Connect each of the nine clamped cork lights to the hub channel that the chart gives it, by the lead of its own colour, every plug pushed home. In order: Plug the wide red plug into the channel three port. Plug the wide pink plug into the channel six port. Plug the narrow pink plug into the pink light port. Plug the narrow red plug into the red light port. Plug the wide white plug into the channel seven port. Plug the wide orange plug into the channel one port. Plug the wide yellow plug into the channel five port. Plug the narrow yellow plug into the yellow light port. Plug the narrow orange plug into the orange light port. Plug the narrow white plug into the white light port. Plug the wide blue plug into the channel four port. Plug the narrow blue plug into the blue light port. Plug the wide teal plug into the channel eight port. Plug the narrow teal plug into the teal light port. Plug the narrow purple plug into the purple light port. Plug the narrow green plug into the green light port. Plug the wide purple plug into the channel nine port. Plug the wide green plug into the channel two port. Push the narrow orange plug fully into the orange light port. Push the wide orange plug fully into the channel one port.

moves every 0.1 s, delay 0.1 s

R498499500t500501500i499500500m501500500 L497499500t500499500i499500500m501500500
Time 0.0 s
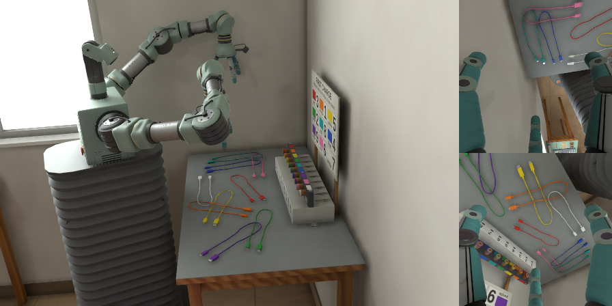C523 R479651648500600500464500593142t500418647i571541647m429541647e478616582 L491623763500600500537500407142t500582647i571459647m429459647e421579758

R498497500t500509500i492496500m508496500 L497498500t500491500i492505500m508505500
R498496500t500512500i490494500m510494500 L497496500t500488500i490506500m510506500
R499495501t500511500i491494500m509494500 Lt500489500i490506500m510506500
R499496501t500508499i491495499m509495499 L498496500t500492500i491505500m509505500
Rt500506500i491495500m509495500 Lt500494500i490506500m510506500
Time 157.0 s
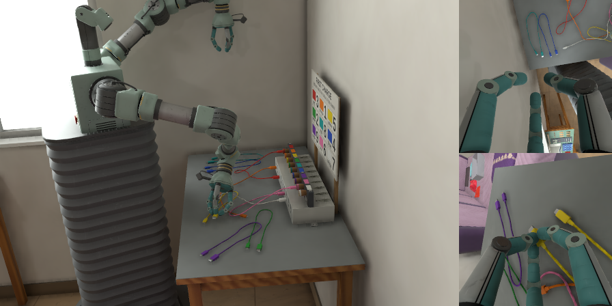C523 R474713622478564427519577562004t500497644i513504645m487504645e484626614 L490592763500600500537500407030t500523647i520489647m480489647e421548758

Rt500503498
Rm518496491
hold
hold
R501493508500494500500
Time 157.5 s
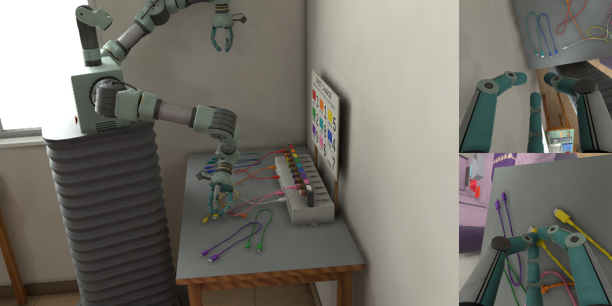C523 R474713622478564427519577562004t500497644i513504645m487504645e484626614 L490592763500600500537500407030t500523647i520489647m480489647e421548758

R503487516500487499500t500503499m518497491
R506481526500475499500i481496490
R507479531500465498500m518497490
R509479534499457498500e501490537
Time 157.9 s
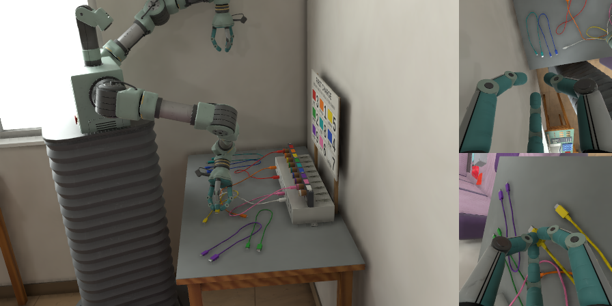C523 R477709628494565424506576564004t500497644i513504645m487504645e485623621 L490592763500600500537500407030t500523647i520489647m480489647e421548758

R513480536499454498500i482496490e499493535
R518483539499453498500t500502499e497498532
R523485542499453498500e497498527
R528488544498452498500i481496490e497503518
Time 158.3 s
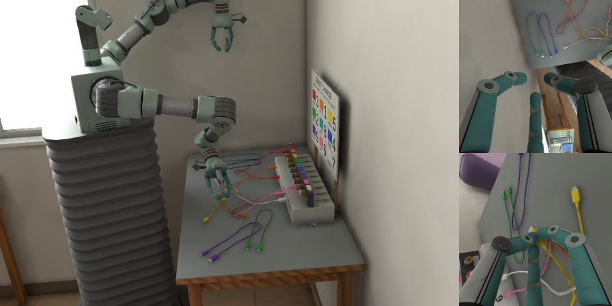C523 R483704640532564430476577559004t500497644i513504645m487504645e485621632 L490592763500600500537500407030t500523647i520489647m480489647e421548758

R532491544498452497500e497509506
R534495541498453497500e497518490
R536499537499455497500e498521474
R536502530498459498500m519497490e498522465
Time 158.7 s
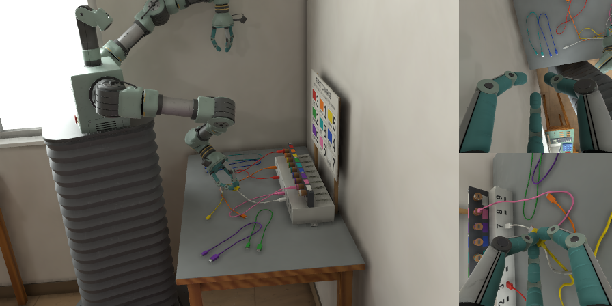C523 R495702654564562454452579538004t500497644i513504645m487504645e484624632 L490592763500600500537500407030t500523647i520489647m480489647e421548758

R535504524498462498500
R535507519498465498500i481497490
R537509516499466498500e500504465
R540513514499468498500e499503465
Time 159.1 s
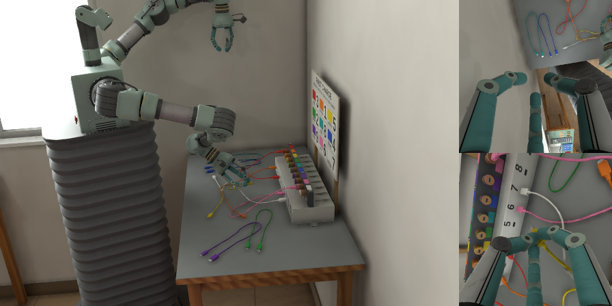C523 R507704662578560481442580516004t500497644i513504645m487504645e484628621 L490592763500600500537500407030t500523647i520489647m480489647e421548758

R542515512499470499500e498504465
R544518509499478499500e495510472
R544519506i480497489e495511484
R537517502
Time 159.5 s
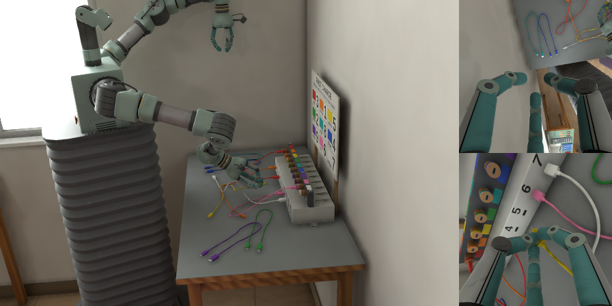C523 R521710666581559501441581499004t500497644i513504645m487504645e483631612 L490592763500600500537500407030t500523647i520489647m480489647e421548758

R529514500
R517509499
hold
hold
